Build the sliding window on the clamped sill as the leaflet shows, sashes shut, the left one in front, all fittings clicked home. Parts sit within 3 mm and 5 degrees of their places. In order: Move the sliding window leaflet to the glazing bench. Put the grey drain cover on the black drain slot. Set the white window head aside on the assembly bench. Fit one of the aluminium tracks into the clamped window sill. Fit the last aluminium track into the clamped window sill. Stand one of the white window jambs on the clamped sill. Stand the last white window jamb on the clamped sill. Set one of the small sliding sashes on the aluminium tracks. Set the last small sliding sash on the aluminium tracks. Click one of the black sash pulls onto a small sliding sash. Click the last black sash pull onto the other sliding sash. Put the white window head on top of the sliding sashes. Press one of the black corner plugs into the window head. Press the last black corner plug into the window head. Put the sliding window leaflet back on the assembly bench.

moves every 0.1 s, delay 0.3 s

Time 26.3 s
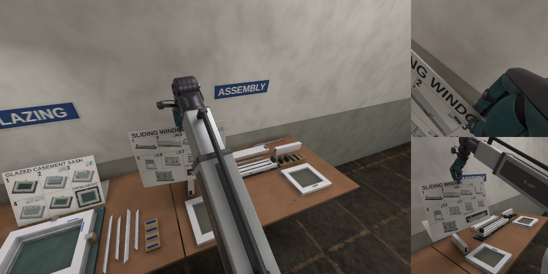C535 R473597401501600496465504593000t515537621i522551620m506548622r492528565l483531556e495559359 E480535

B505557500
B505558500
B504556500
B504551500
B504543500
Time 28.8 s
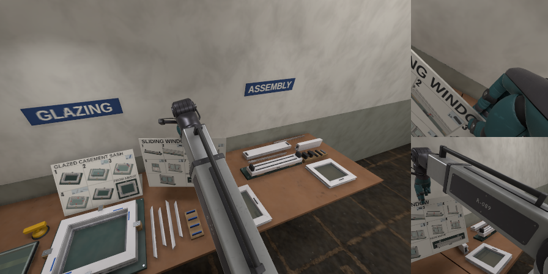C535 R475615409500600496488504599000t515537621i522550620m506548622r492528565l483531556e492573363 E481535

R490526523500493500500
R491525521500493500500
R493524518501494500500
R495519512501496501500
R497514507500497501500
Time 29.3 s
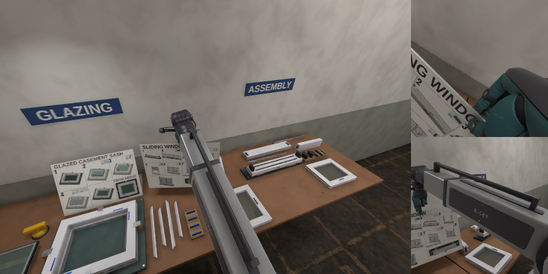C535 R469631420501600495482505598000t515537621i522550620m506548622r492528565l483531556e487586373 E481535

R500507503
hold
hold
hold
R498502497500501500500
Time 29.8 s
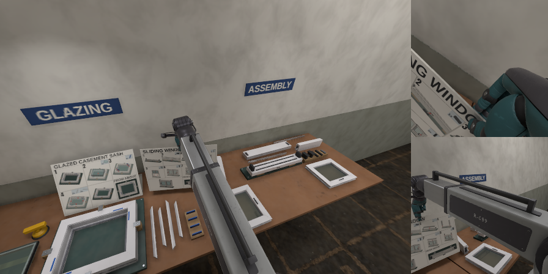C535 R467640425501600496476504597000t515537621i522550620m506548622r492528565l483531556e487594379 E481535

R495506495500502500500
R496509496
R499511498500501501500
R500512500
R501512501500500500500
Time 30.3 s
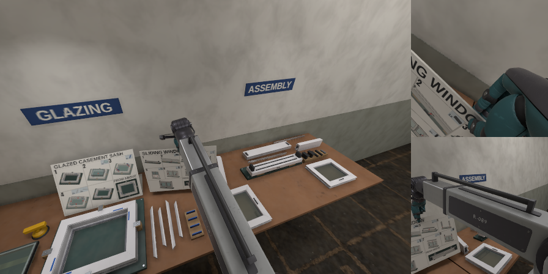C535 R465642423501600496478504597000t515537621i522550620m506548622r492528565l483531556e485595377 E481535

R501512501
R501512502
R500509506498500500500
R500505511496500500500
R500503517494500500500
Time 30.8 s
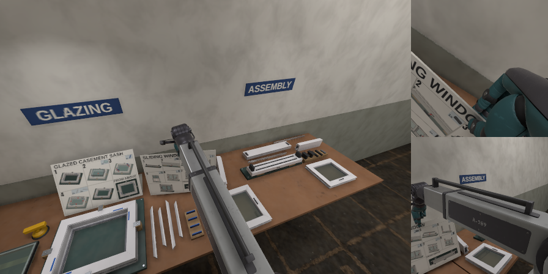C535 R465649423500600496478504597000t515537621i522550620m506548622r492528565l483531556e485601376 E481535

R499504521493500499500
R499505522492500499500
R499505521492500499500
R499505521492500500500
R499506521493500500500
